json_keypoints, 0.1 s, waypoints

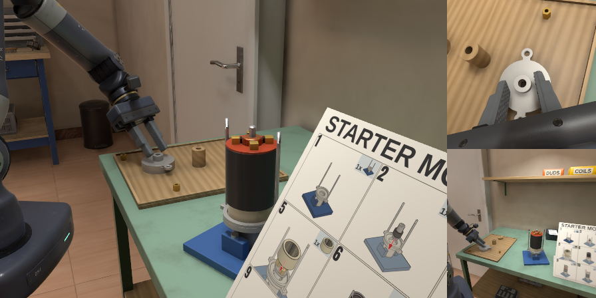R 338 240 54, 55 -32 -77, -51 -86 0, 35. Camera 577 -656 394, -9 93 -35, 100 9 -1
{"arm": {"points": [271.9, 278.5, 145.8, 352.4, 263.4, 53.9, 324.5, 215.9, 53.7]}}

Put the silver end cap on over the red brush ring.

{"arm": {"points": [275.9, 274.9, 137.5, 356.9, 259.7, 46.0, 328.7, 212.3, 45.6]}}
